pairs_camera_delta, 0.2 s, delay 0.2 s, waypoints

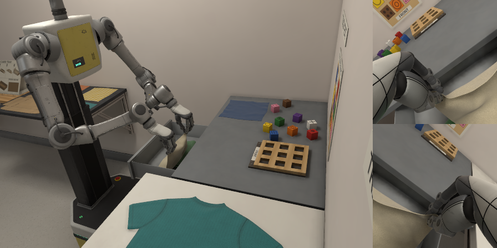R -83 122 1321, 15 88 45, 92 4 -40, 0, tips 18 47 133, 26 58 136, 6 58 135, -11 53 131. L -5 35 1471, 15 88 45, -89 -8 46, 0, tips 18 -47 133, 25 -59 136, 7 -58 135, -11 -54 131. Base. Camera 1528, -11 -88 -47

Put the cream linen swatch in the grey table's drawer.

R: position x=+23 y=+20 z=-1 rotation rx=+0.0 ry=+0.2 rz=-0.2 thumb thumb_x=+1 thumb_y=+12 thumb_z=-5 index index_x=-3 index_y=-10 index_z=-4 middle middle_x=+0 middle_y=-4 middle_z=-2 ring ring_x=+0 ring_y=+1 ring_z=+0 | L: position x=+23 y=+19 z=-1 rotation rx=-0.2 ry=+0.1 rz=-0.2 thumb thumb_x=+1 thumb_y=-12 thumb_z=-5 index index_x=-2 index_y=+10 index_z=-4 middle middle_x=+0 middle_y=+4 middle_z=-2 | base forward=+0 left=+0 turn_left=+0.0
